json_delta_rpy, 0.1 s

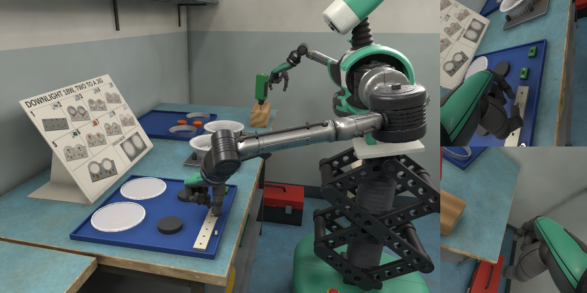R 383 -518 899, 1 -1 -100, 99 -17 1, 35, tips 15 13 125, 15 81 125, 6 43 74, -10 40 66, -22 39 59. L 445 533 804, -1 0 -100, -65 76 0, 5, tips 18 -32 106, 18 -62 108, 6 -43 74, -9 -40 66, -21 -39 59. Base. Camera 263 1178 1229, 22 -91 -36, -97 -24 0

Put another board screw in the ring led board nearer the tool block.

{"left": {"position": {"x": -0.8, "y": -0.2, "z": -2.1}, "rotation": {"roll": -0.1, "pitch": 0.1, "yaw": 0.1}}}
